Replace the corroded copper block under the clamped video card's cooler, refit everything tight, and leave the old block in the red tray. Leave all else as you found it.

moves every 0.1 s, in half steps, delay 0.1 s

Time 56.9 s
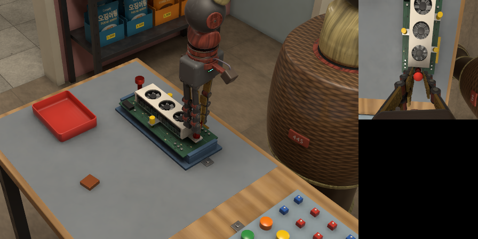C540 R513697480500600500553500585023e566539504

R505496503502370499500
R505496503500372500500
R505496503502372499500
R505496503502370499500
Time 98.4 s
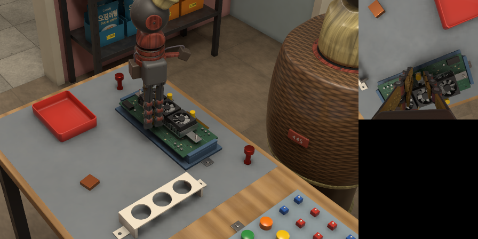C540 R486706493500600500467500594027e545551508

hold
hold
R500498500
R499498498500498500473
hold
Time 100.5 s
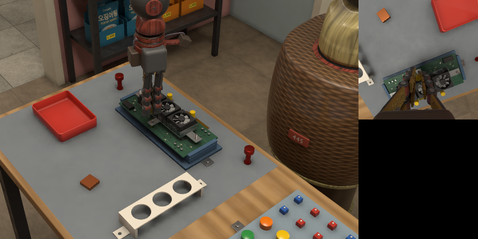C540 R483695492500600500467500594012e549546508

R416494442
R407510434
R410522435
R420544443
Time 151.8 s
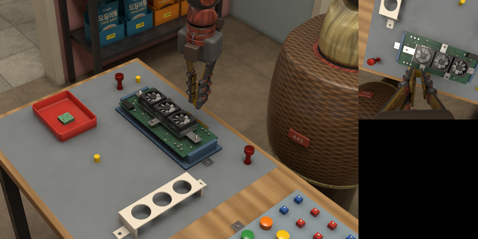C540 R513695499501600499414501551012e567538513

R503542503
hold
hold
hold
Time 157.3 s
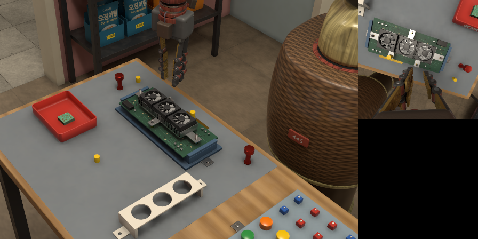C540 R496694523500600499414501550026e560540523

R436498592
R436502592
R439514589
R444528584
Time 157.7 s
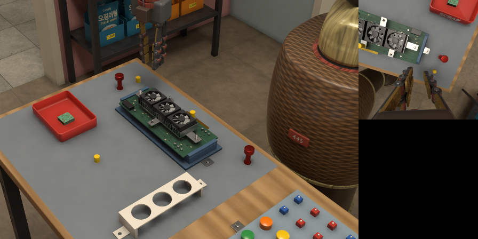C540 R483694541500600499414501550026e551544531

R457548563
R474562540
R490568517
R498560507
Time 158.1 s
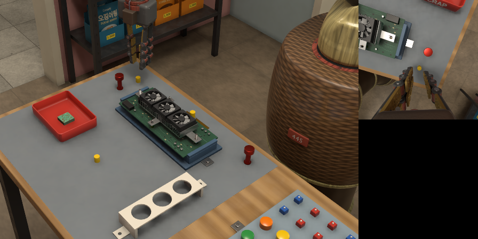C540 R475707553501600499414501550026e539555539

R502536501
hold
R502496499
hold
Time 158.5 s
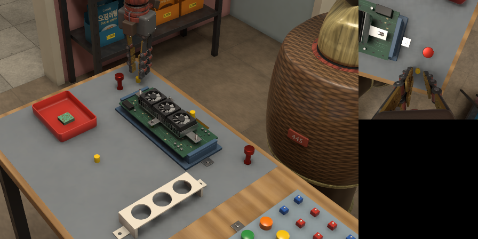C540 R475711553500600500414500550026e537558540

hold
R504514499
R504528499
R506532498
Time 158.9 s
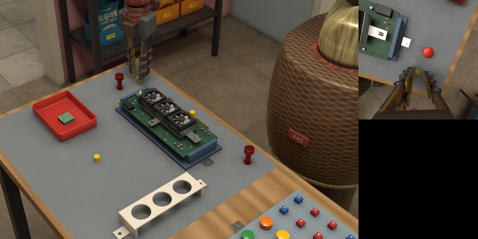C540 R475713553500600500414500550026e536559540

R502520501
hold
R502498501
hold
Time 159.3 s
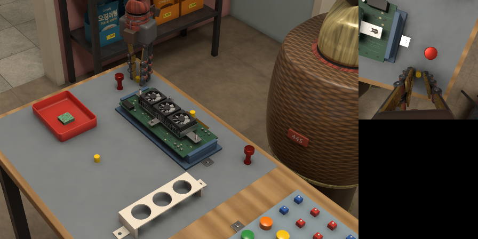C540 R475718553500600500414500550026e534562540

R502496499500500500474
hold
hold
hold
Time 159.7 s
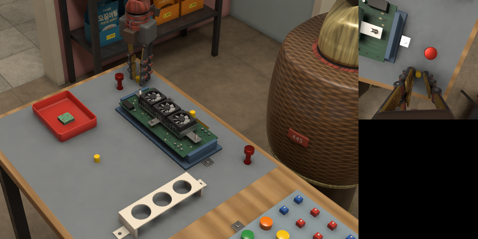C540 R475718553500600500414500550025e534562540

hold
hold
hold
hold
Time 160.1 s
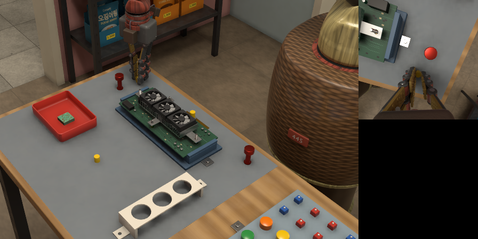C540 R475718553500600500414500550013e534562540

hold
hold
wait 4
R504496499
hold
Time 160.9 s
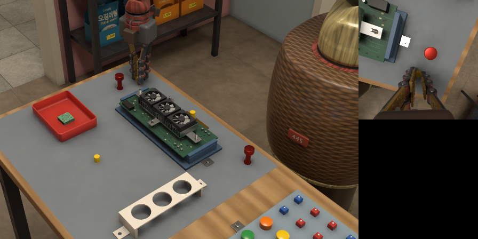C540 R475718553500600500414500550012e534562540

hold
hold
R502478501
R504454499
R508422492
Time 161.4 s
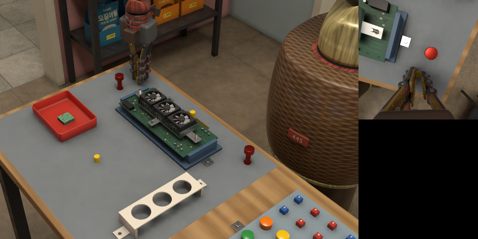C540 R476717553500600500414500550012e534561540

R518406476
R531406454
R546422432
R557446414
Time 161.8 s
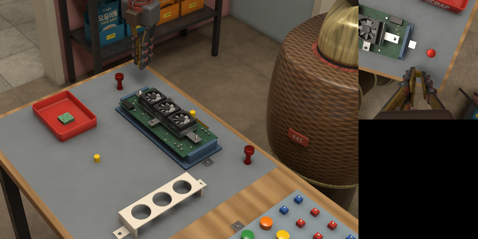C540 R478700549499600500414499550012e545550536

R563464404
R566484401
R563496404
R553512421
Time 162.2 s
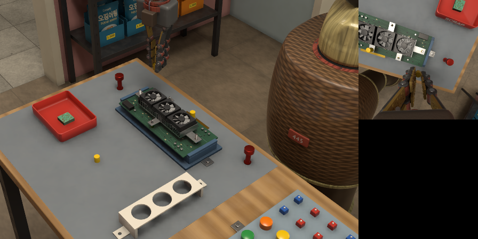C540 R491692528499600501414499551012e558541524

R541524443
R523544469
R511556489
R504540499
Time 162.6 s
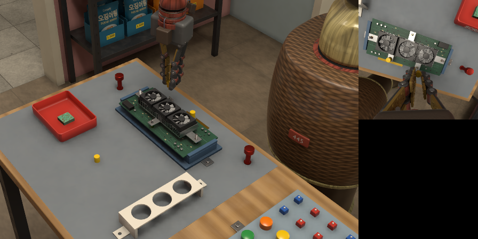C540 R498699518500600500414500550012e555544521

hold
hold
hold
R502498499
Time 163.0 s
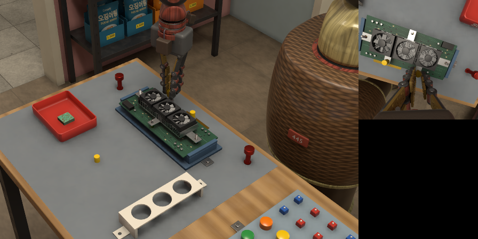C540 R498703518500600500414500550012e554545521

hold
R502500499
R502502501
R504506501
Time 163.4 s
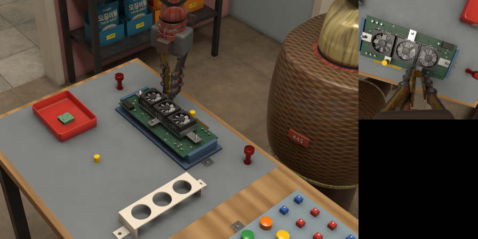C540 R498703518500600500414500550012e553545521

R502508501
R502508499
R502508499
hold
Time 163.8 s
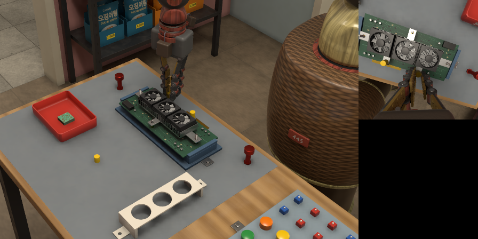C540 R498705518500600500414500550012e552546521

hold
hold
R504502501
R504506501
R504510501
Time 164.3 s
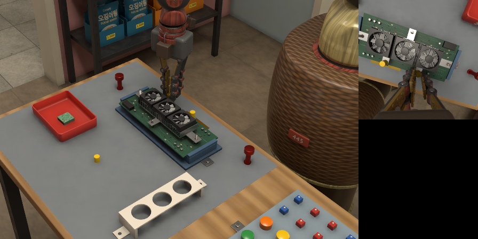C540 R498705518500600500414500550012e552546521

R504514499
R504518499
R504518499
hold
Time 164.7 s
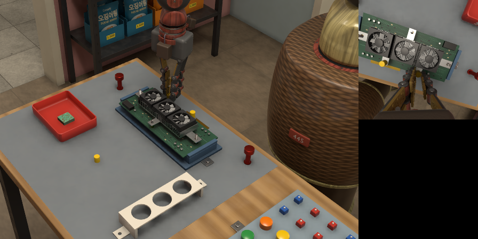C540 R498706518500600500414500550012e551547521

hold
R504512501
R504504501
R504498501
R504494501
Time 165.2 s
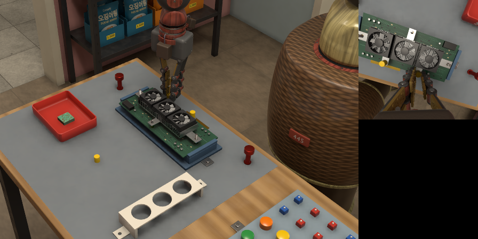C540 R498706518500600500414500550012e551547521

R504492499
hold
hold
R504492499500500500514
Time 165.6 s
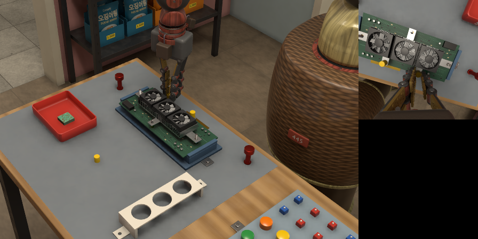C540 R498706518500600500414500550012e552546521

hold
hold
hold
hold
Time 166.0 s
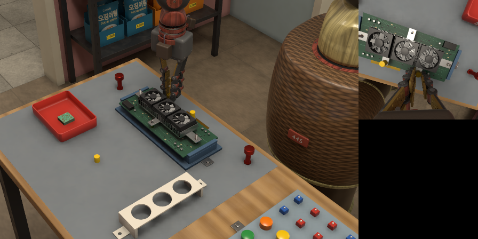C540 R498705518500600500414500550018e552546521

hold
R501482502
R502450501
R494434491498506501500
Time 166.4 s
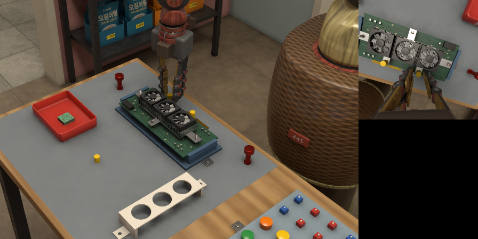C540 R498704518500600500414500550026e553546521

R480442472498514501500
R455466448500522500500
R430484426502526499500
R418494412500530500500
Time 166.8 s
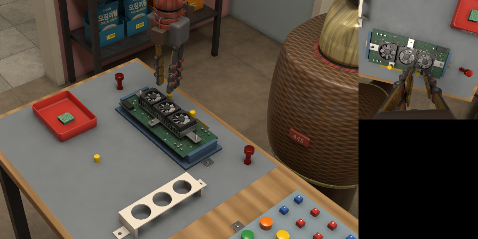C540 R493694513500600500418500557026e557541519

R417498407498530501500
R419498408498532501500
R417498409498532501500
R418506410499532502500
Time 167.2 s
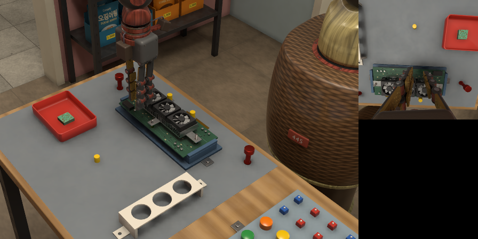C540 R476694495501600501432500573026e546548510

R418518410499530502500
R426540419499530502500
R438562432499530502500
R461572455499530502500
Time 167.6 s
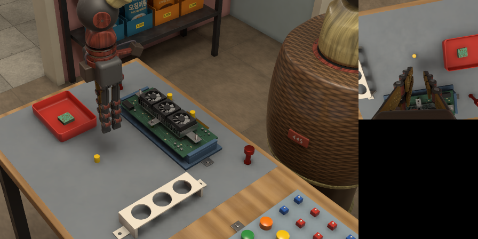C540 R459698477501600501449500586026e534559500

R481564476499526502500
R496540493497520503500
R502516501
R503502503
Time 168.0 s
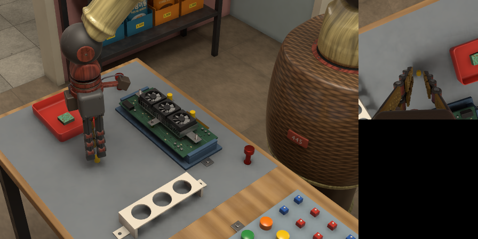C540 R453711470501600501466500594026e527570495

hold
hold
hold
hold
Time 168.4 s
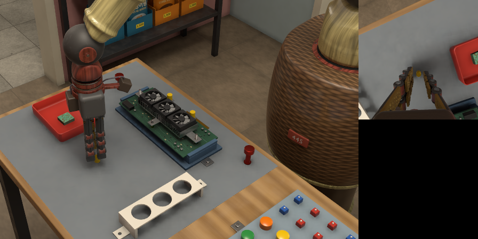C540 R453712471500600500467500594026e527570496

R502512501
R502526499
R502530499
R499518498
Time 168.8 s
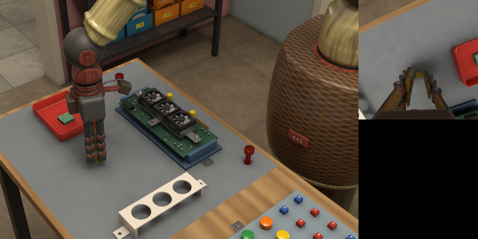C540 R453715471500600500467500594026e525572495

R502506499
R504500501
hold
R502496501500500500474
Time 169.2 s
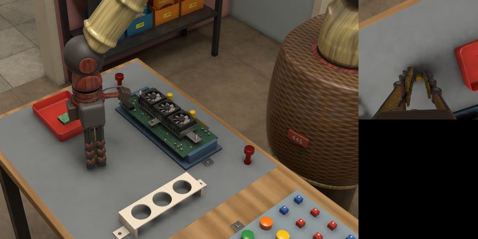C540 R453718471500600500467500594026e525574495

R502496499
hold
hold
hold
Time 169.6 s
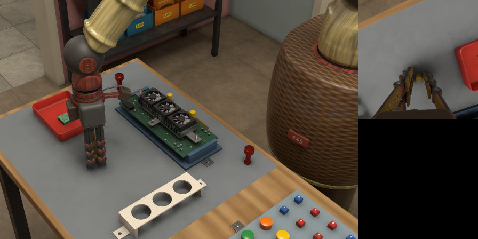C540 R453718471500600500467500594026e524574495

hold
hold
hold
hold
